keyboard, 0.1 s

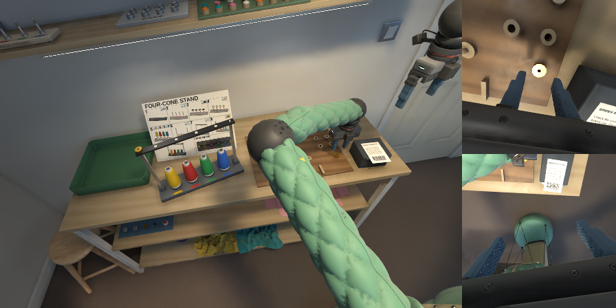R 499 431 552, 0 100 0, 92 0 40, 110. L 412 783 690, 0 100 0, 99 0 13, 40. Base. Camera 855, -8 75 66, 99 11 0

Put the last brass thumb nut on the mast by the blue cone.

L> f10 s1
